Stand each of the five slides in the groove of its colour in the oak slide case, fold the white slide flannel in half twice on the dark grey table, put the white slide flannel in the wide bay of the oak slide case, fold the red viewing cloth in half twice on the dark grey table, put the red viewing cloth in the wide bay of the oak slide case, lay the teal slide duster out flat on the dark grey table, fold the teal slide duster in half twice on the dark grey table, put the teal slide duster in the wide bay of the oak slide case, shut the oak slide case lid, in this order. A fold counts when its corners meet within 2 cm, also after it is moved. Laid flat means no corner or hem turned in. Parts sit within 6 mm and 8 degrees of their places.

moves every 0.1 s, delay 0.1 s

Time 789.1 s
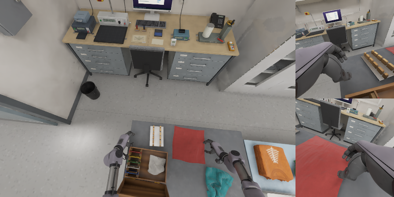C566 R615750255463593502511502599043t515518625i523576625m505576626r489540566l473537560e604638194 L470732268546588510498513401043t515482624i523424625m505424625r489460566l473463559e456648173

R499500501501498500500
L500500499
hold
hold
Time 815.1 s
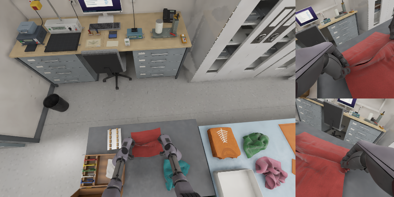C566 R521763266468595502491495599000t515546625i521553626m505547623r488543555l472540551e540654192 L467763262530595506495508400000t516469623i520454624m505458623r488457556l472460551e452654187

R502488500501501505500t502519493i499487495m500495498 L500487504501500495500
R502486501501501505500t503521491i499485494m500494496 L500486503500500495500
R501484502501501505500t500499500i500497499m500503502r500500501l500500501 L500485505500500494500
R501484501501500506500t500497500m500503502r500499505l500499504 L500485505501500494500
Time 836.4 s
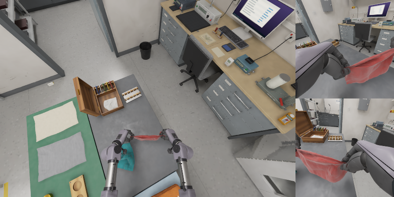C565 R528724276448585506494490599000t514539626i521551626m505550625r488543556l472540551e549648178 L474724276551586508499510401000t516469624i520454624m505456623r488457556l472460551e459649177

Re495516493 Le505516493
Re495516494 Le505516494
Re496515495 Le504515495
R500500500e496513496 Le504513496
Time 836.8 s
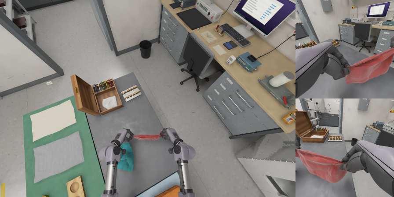C565 R520716278449586506494490599000t514539626i521551626m505550625r488543556l472540551e538648177 L466717278551586508498510401000t516469624i520454624m505456623r488457556l472460551e452648177

Re497510497 L500500500e503511497
R500501500 L500501500e502507498
hold
hold
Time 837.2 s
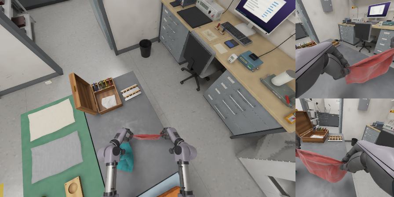C566 R528710275448585505493490599000t514539626i521551626m505550625r488543556l472540551e546646173 L474710275551585509499510401000t516469624i520454624m505456623r488457556l472460551e463646172

hold
hold
R499501507500499500500 L499501504500499500500
R498501514500497500500 L497501509501498499500
R497502520500496499500 L497502513501497499500
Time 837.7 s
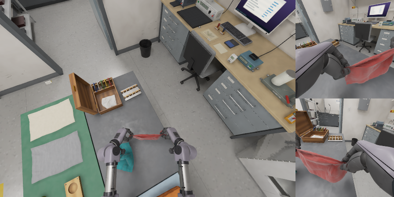C566 R528710276448585505493490599000t514539626i521551626m505550625r488543556l472540551e546646174 L474710275551585509500510401000t516469624i520454624m505456623r488457556l472460551e463647172

R497502521500496499500 L497502513501497499500
R497503523500496499500 L497502514501496498500
R496503524500496499500 L496503515501496498500
R495503526501495499500 L496503517501496498500
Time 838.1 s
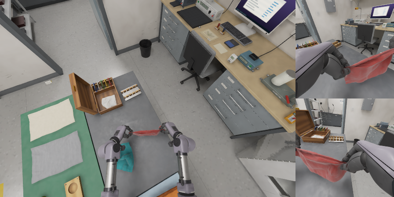C566 R527711285449586502487490599000t514539626i521551626m505550625r488543556l472540551e547650184 L473711281553584512504512401000t516469624i520454624m505456623r488457556l472460551e462648176

R495503527501495499500 L496503517501496498500
R496503528500495499500 L496503518501495499500
R495503529500494499500 L495503517501495499500
R495504531500494499500t502517494i499490496 L496502519502495498500
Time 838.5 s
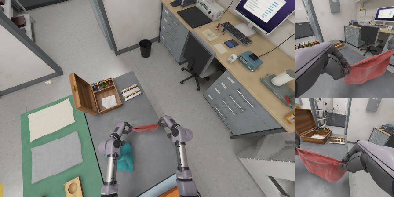C566 R524713296450587499479489597000t514539626i521551626m505550625r488543556l472540551e548652196 L471713289554583517511513401000t516469624i520454624m505456623r488457556l472460551e460650181

R494504531501494499500t503520493i499489496m500493497 L496503519502495498500
R494503530501494499500t503523491i499487495m500492496 L496504519501495498500
R494503530500495499500t504525490i499486495m500491495 L496503518501496498500
R494504530500495499500t504528488i499485494m500490494 L497503518501496498500
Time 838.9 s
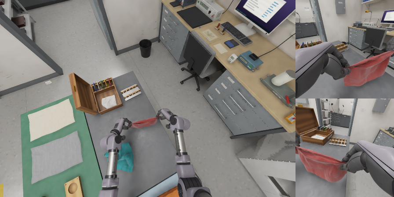C566 R522714308451587495471489595000t514539626i521551626m505550625r488543556l472540551e549653212 L470713296555581522518515403000t516469624i520454624m505456623r488457556l472460551e459652187

R494503529500495499500t504530487i499483493m500489494 L497503519501495498500
R495503528501495499500 L497503518501495498500
R495503527501495499500 L497503517501496499500
R495503526500495499500 L497503516501496499500
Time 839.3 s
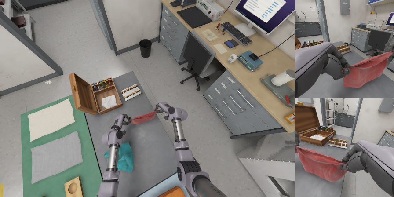C566 R519716322453588491463489592000t514539625i521551626m505550625r488543556l472540551e550650228 L468715305556578528526515405000t516469624i520454624m505456623r488457556l472460551e459653194

R495503525500495499500 L498502516501496498500
R495503523500495499500 L498502515501496498500
R495502522500496499500 L498502513501496499500
R496502519501497499500 L498502511501497499500
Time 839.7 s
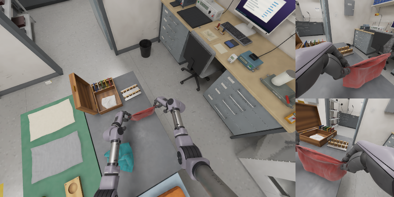C566 R517717332455588488455490589000t514539625i521551626m505550625r488543556l472540551e550644245 L467716312556576532532516406000t516469624i520454624m505456623r488457556l472460551e458653200

R496502516501497499500 L498502509501498499500
R498501509t504527489i499485494m500490495 L499501506
Rt504529488i499484494m500489494 L500500503500499500500
Rt504527489i499485494m500490495
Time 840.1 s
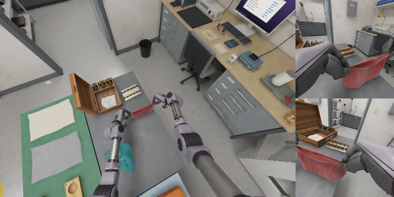C566 R515718339456589487452489587000t514539625i521551626m505550625r488543556l472540551e550637256 L467716317556575535535517408000t516469624i520454624m505456623r488457556l472460551e458653204

Rt503519493i499489496m500493497
Rt503516494i499490496m500495497
hold
hold
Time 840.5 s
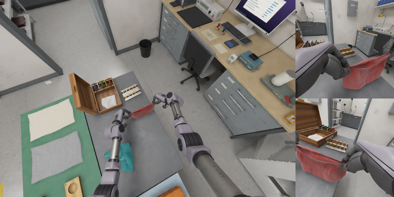C566 R516718339457589487452490587000t514539625i521551626m505550625r488543556l472540551e550637256 L467717317556575535535517408000t516469624i520454624m505456623r488457556l472460551e459653204

hold
hold
hold
hold
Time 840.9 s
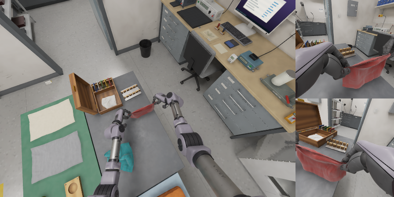C566 R516718339457589487452490587000t514538625i521550625m505550625r488543556l472540551e550637256 L467717317556575535535517408000t516469624i520454624m505456623r488457556l472460551e459653204

hold
hold
hold
R501504496 L501504496
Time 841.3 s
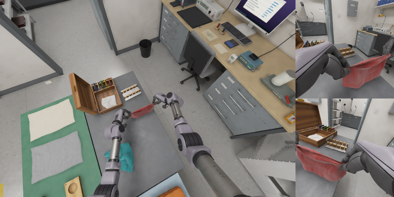C566 R516718339457589487452490587000t514538625i521550625m505550625r488543556l472540551e550637256 L467717317556575535535517408000t516469624i520454624m505456623r488457556l472460551e459653204

R503507493501500500500 L503508492501499500500
R505509490501501500500 L504510489
R505509491502501500500 L505509490501499501500
R505510491 L504508492501499501500
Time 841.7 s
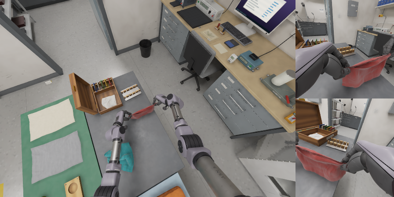C566 R517721336457589488452489587000t514538625i521550625m505550625r488543556l472540551e551639254 L468719314555575536536517408000t516469624i520454624m505456623r488457556l472460551e459653202

R505510491502501500500 L504509491
R505510491 L504510490501499500500
R504509491501501500500 L504510490
R505509491502500499500 L505509492501499501500
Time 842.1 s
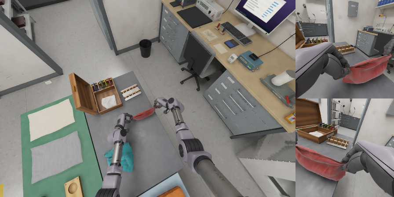C566 R518724333456589490453487587000t514538625i521550625m505550625r488543556l472540551e552642250 L469723311554575537537519409000t516469624i520454624m505456623r488457556l472460551e460653199

R504509491 L504509492501499501500
R504509490501501500500 L504509490501499500500
R505509491502501500500 L504509490501499500500
R505509491 L504509490501499501500
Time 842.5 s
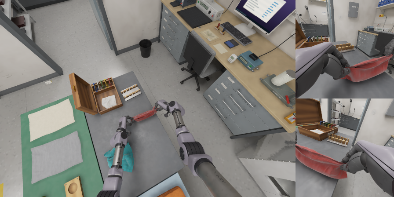C566 R520729329457590493454485587000t514538625i521550625m505550625r488543556l472540551e553644246 L472727307553575540539521410000t516469624i520454624m505456623r488457556l472460551e461653198

R505509491501501500500 L504509492
R504509491502501500500 L504509492501499500500
R504509492 L504509491
R503505495m500495498 L502505494
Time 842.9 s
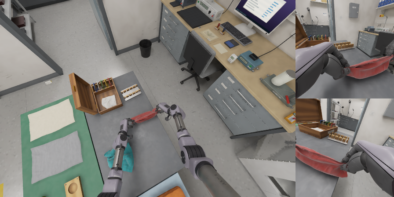C566 R522733325457590496455483588000t514538625i521550625m505550625r488543556l472540551e554646242 L473731303552575542540522411000t516469624i520454624m505456623r488457556l472460551e461652196

R501501499
hold
hold
hold
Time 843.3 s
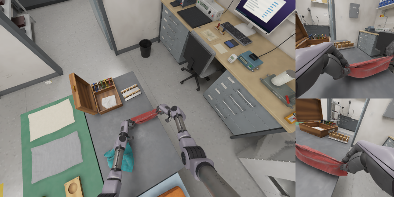C566 R523734324457590496455482587000t514538625i521550625m505549625r488543556l472540551e555646242 L474733301551575542540523411000t516469624i520454624m505456623r488457556l472460551e460652195

hold
hold
hold
hold
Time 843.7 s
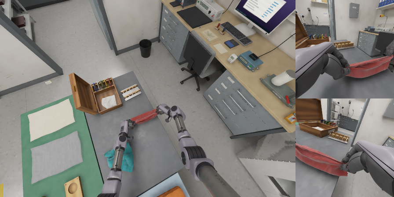C566 R523734324457590496455482587000t514538625i521550625m505549625r488543556l472540551e555646242 L474733301552575542540523411000t516469624i520454624m505456623r488457556l472460551e460652195

hold
hold
R501502498 L501503498501500501500
R502505496501500500500 L503506496
R503507494 L503507493
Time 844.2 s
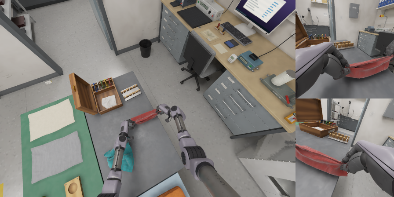C566 R523734324457590496455482587000t514538625i521550625m505549625r488543556l472540551e555646242 L474733301551575543540523411000t516469624i520454624m505456623r488457556l472460551e460653195

R503507493501501500500 L504508492500499500500
R503507492 L504509491501499500500
R504507492501501500500 L504509490
R504508491502500499500 L505510490500500501500t500490497
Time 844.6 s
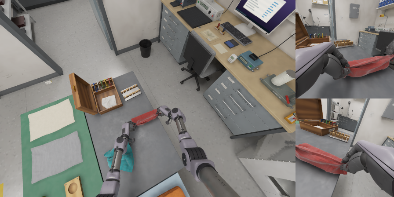C566 R524737321457590498456481588000t514538625i521550625m505549625r488543556l472540551e556647240 L476736298550575544541524412000t516469624i520454624m505456623r488457556l472460551e458653195

R504508491 L506509490500500501500t500491498
R504507491501500500500 L506508490501500500500
R504507492501501500500 L504508491501499500500t501490497m500503498
R504507491501501500500 L503507492502499501500t501487496i499507497m500505498
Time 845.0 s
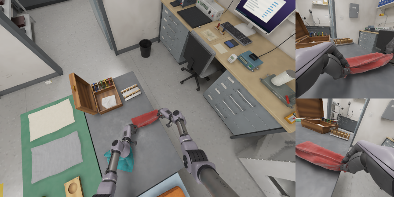C566 R526740317458591500456479587000t514538625i521550625m505549625r488543556l472540551e557648238 L478740293549575544541525412000t516469624i520454624m505456623r488457556l472460551e453653195

R503505492502500500500 L503506492t501485495i499509496m500506497
R503504494 L503505493t500491498i500505498m500503499
R502504495i499492497 L503504494501499500500
R501503496500501500500
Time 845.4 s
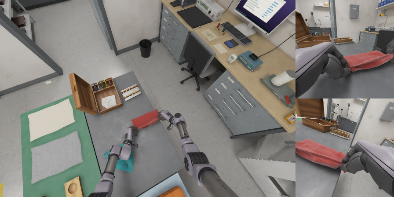C566 R527743314458591502456478587000t514538625i521550625m505549625r488543556l472540551e559649236 L479743290548575546541527413000t516468624i520454624m505456624r488457556l472460551e451653196

R500501498 L501501499500500500500
R500500500500500500500
hold
hold
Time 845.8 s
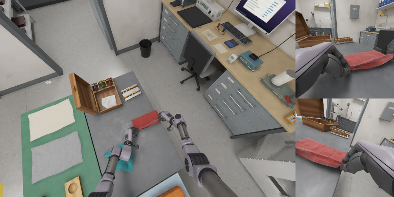C566 R528744313458591502457478587000t514538625i521550625m505549625r488543556l472540551e559649235 L480744289547575546542527413000t516468624i520454624m505456624r488457556l472460551e451653197

hold
hold
hold
R501500498 L501500498499501500500
R501500496 L502500496499501499500
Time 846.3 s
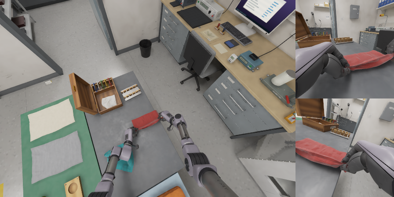C566 R528744313458591502457478587000t514538625i521550625m505549625r488543556l472540551e559649235 L480744289547575546542527413000t516468624i520454624m505456624r488457556l472460551e451653196

R502501495 L502501495498501499500
R502501495 L502501495498502499500
R503501496 L502500496
R502501495 L501500496498501500500
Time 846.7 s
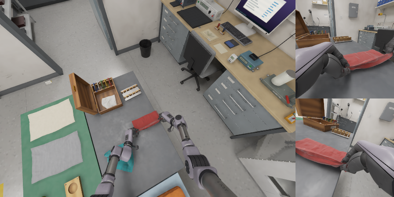C566 R529744311458591502457478587000t514538625i521550625m505549625r488543556l472540551e559650233 L481744287550575543540524412000t516468624i520454624m505456624r488457556l472460551e452653194

L501501497
R501500499
hold
hold
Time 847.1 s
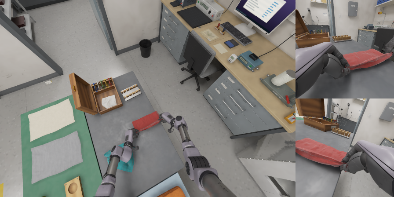C566 R529744310458591502457478587000t514538625i521550625m505549625r488543556l472540551e560650231 L481744286550576542540523411000t516468624i520454624m505456624r488457556l472460551e453653193

R500500500
hold
Rt503517495m500496498
Rt502509497i500498499m500502499r500499502l500499502 Lt500495498i500499500m500496500r500501502l500501502
Rt501496499i501507500m500512501r500497506l500499504 Lt500502499i501486502m500483501r500501505l501503505
Rt501487499i502518501m500519501r500498506l501498507 Lt499508500i502479501m500478501r500502509l500501506
Rt502485499i502519500m500517500r500499506 Li502480500m500481501r500502508l500502506
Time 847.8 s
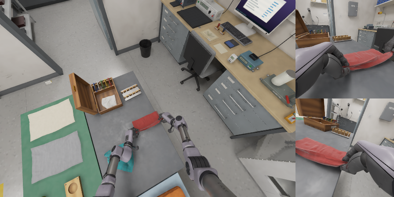C566 R529744310458591502457478587003t514537625i521553626m505557625r489541560l473539554e560650231 L481744286550576542540523411007t516468623i521446626m505446625r488458559l473462554e453653193

Ri501514499m500509500r500500505l500499504 Lm500489500l500501504
Lm500495500
Rt500499500
hold
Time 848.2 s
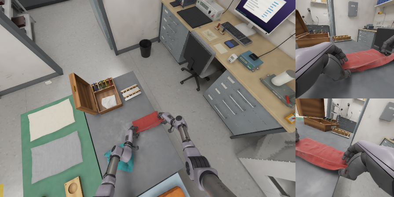C566 R529744310458591502457478587032t515523624i523570625m505570625r489540566l473538559e560650231 L481744286550576542540523411031t515476624i523430625m505430625r489460566l473463559e453653193

hold
Ri500499500
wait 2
R503500497 L501499496500502499500
R505499493499501500500 L501499492499503499500
R507499490497502500500 L502499489498504499500
R507498490497502501500 L501498489498504499500
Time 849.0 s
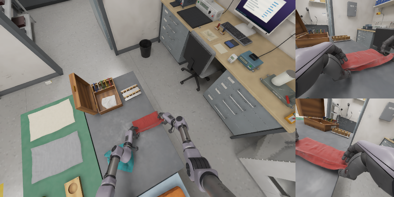C566 R530744309458591502457478588031t515524624i523570625m505570625r489541566l473538559e560651229 L482744284551576540538522410031t515476624i523430625m505430625r489460566l473463559e454653191

R508495492498502501500 L499495490498505499500
R508493493497502501500 L498493490497506500500
R507490493497502501500 L498490490497506500500
R506486494497503501500 L498488492497505499500
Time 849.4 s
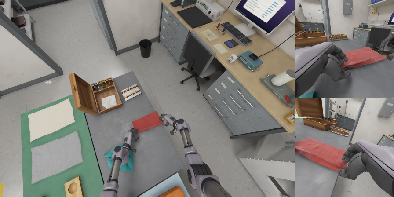C566 R534742305457590499460482590031t515524624i523570625m505570625r489541566l473538559e561652223 L482742279555576533531519407031t515476624i523430625m505430625r489460566l473463559e458651185

R505485494497503501500 L496487493497505499500
R503485494497502501500 L496486494497506500500
R503485495497502501500 L496486496497506500500
R502485495496502501500 L496486497497506499500
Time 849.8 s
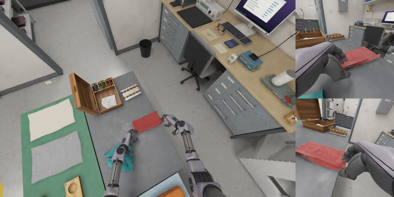C566 R536736302456590497464485592031t515524624i523570625m505570625r489541566l473538559e562653215 L480736276559577525523514404031t515476624i523430625m505430625r489460566l473463559e460650180

R501486495496502501500 L496486497497506499500
R499487495497502500500 L496486498498505499500
R499487496498502500500 L497487499498505499500
R499488496498502501500 L497488499498505499500
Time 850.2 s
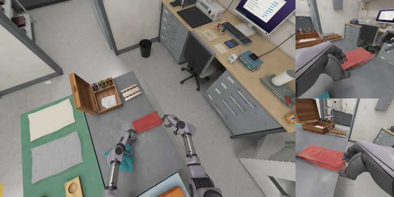C566 R537729300455589494467490594031t515524624i523570625m505570625r489541566l473538559e562654209 L479730274561577517515510402031t515476624i523430625m505430625r489460566l473463559e459649177

R499489497498502501500 L498489499498504499500
R499491497498501501500 L498491499498503499500
R499495498 L499494500499502500500
hold
